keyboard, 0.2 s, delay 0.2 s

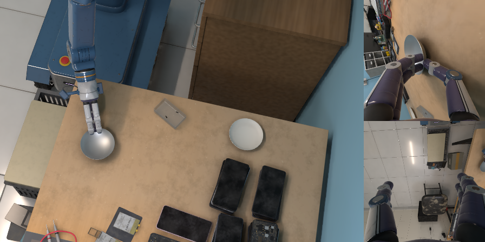R -584 1171 710, 0 100 0, 98 0 -21, 126, tips 0 -75 146, 12 74 147, -12 74 147. L -165 1511 606, 16 61 -78, -13 79 60, 0, tips 0 6 144, 12 -8 146, -12 -9 146. Camera 1535, 6 92 39, 100 -6 0

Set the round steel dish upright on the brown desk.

L> f1
